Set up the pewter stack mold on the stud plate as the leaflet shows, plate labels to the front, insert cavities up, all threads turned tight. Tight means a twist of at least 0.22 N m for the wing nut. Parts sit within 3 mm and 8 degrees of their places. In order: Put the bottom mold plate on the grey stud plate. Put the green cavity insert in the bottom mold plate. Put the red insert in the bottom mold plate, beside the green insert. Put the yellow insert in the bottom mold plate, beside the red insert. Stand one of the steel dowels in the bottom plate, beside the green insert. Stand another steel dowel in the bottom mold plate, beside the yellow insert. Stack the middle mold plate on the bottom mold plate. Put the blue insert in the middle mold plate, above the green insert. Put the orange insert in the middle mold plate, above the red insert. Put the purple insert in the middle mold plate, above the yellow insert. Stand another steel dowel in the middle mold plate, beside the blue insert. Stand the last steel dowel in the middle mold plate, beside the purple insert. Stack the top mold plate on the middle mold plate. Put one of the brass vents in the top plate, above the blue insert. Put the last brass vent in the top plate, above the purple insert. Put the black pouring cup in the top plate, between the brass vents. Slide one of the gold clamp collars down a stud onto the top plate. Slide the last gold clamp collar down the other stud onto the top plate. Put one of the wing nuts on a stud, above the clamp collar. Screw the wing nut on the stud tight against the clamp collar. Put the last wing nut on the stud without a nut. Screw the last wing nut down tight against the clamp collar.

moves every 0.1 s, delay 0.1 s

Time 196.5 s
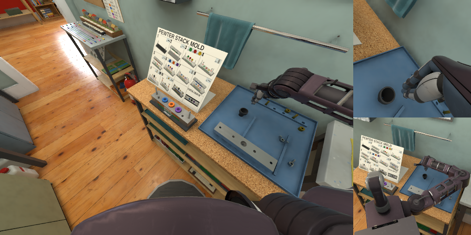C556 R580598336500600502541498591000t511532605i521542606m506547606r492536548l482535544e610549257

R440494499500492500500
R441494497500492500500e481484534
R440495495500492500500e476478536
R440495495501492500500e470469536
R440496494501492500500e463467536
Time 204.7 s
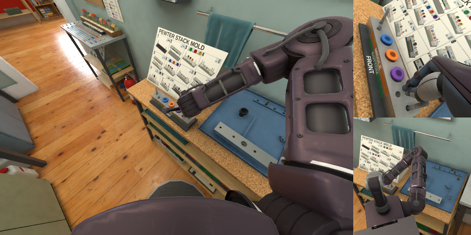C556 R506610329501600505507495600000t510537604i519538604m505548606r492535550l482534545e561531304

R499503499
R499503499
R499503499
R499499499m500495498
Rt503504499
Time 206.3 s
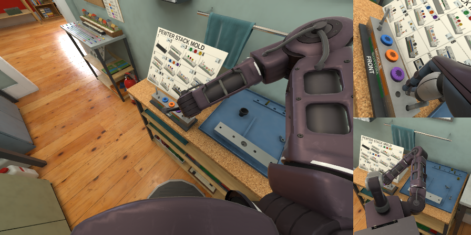C556 R506610329501600505507495600000t510538604i519539604m505547606r492535550l482534545e561531304

R499499499
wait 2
R500500500
R501500501
R501500501
R500501500501499500500
R500502499
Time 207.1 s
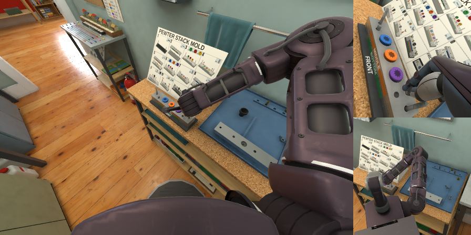C556 R506609330501600505507495600000t510538604i519539604m505547606r492535550l482534545e562531304

R499503499
R499503499
R499503499
R499503499
R499503499
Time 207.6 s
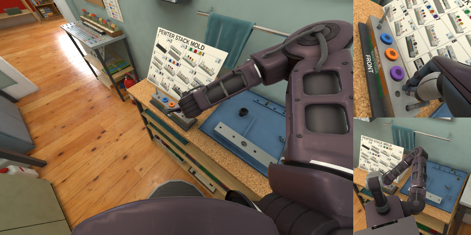C556 R506611330501600506506494600000t510538604i519539604m505547606r492535550l482534545e562533304

R499499500i500499500
R500499500
Rt503504499
hold
Rt503504499i499500500
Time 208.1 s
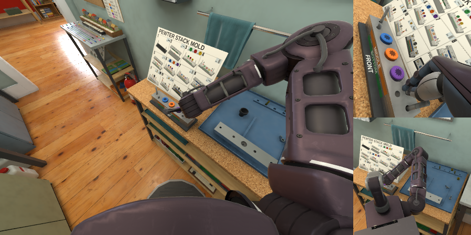C556 R506611330501600506506494600000t510538604i520538604m505547606r492535550l482534545e562533304

Rm500496499
Rt503505498r500500499
R499498499t502503499i500499500m500497499r499500500
R499496499l501500501
R499495499r500500501
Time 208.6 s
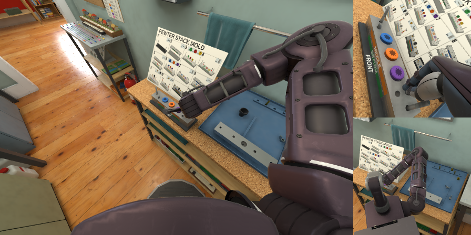C556 R506611330501600506506494600000t511538604i520540605m506546606r492535549l482534545e562533304

R499496499
hold
hold
hold
R499500500
R500500502500501500500
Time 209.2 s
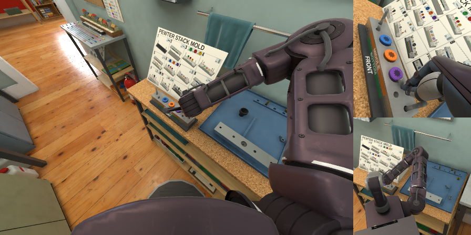C556 R506609330501600506506494600000t511538604i520539605m506546606r492535551l482534546e563532304

R501500503t502503499i500501500
R501501502
R500502500
R499503499t502503499
R499503499
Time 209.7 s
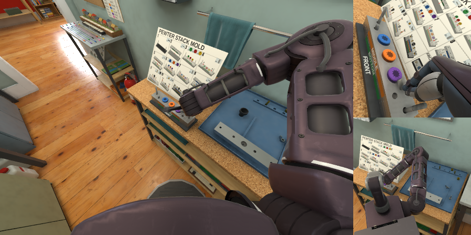C556 R507610331501600506507494600000t510537604i519539604m506546605r492535551l482534546e563532304

R499503499
R499503499
R499503500
R499503500
R499503499
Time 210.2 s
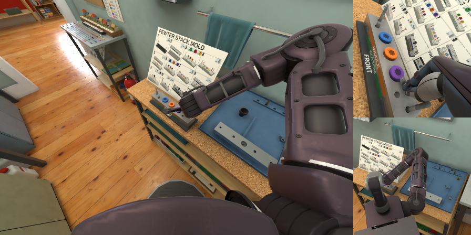C556 R507612331501600506507494600000t510537604i519539604m506545605r492535551l482534546e563534304

R499503499t501503499i501502501
hold
hold
hold
hold
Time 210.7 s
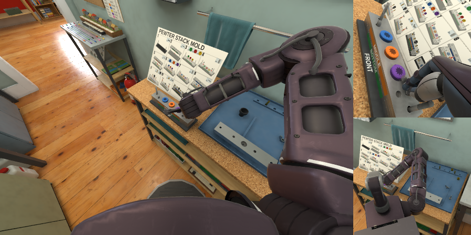C556 R507613331501600506507494600000t511537604i520541605m506545605r492535551l482534546e562535305

Rt501500499i500501500m500499499r500499501l500500501
Rt501494500i501507501m500503499r500499502
Rt501489501i501513502m500506500r500499504l500499503
Rt501489501i502513502m500507501r500500504l500499504
Ri500510500m500505501r500500502l500499502
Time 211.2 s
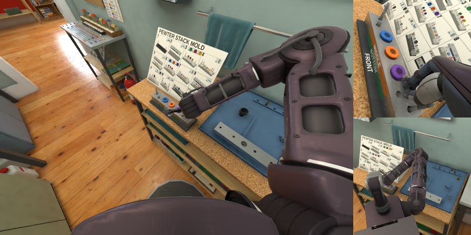C556 R507613331501600506507494600005t511530604i520546607m506550605r492534554l482533548e562535305

Rr500500501l500500501
Rt501499500
Rt501501500i500501499
hold
hold
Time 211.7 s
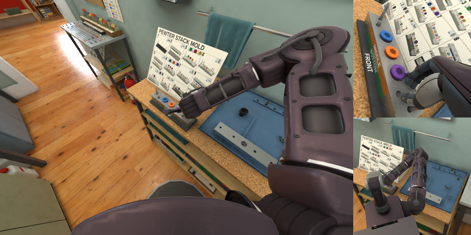C556 R507613331501600506507494600014t512526604i520552606m506553606r492534555l482533550e562535305

hold
R499498499
R499497498
R500496497
R500495498
R499490499
R499485500
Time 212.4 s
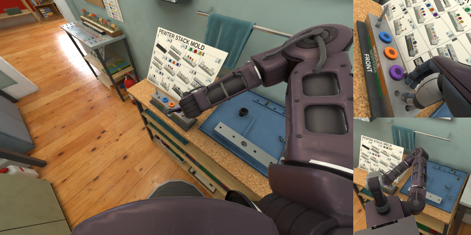C556 R507611330501600506507494600014t512526604i520552606m506553606r492534555l482533550e563534304

R499484506498500500500e502486495
R499488512497499500500e503487495
R499491516496498500500
R500494514496499501500
R499496509
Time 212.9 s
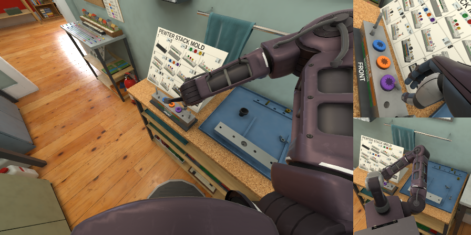C556 R507605335501600501505499600014t512526604i520552606m506553606r492534555l482533550e564528302

hold
hold
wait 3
Rt500499500i500502500m500499499
Rt500491502i499511502m499493494
Rt500478502i497524502m499484480
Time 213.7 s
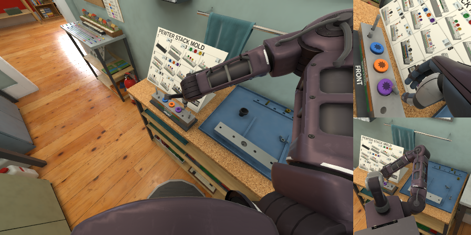C556 R507605337500600500506500600014t512526604i520553605m506553605r492534555l482533550e564528302

Rt500470500i494530499m499484467
Rt500473497i494524496m501494468
Rm501499481
Ri498505498m500500493
Rm500500496
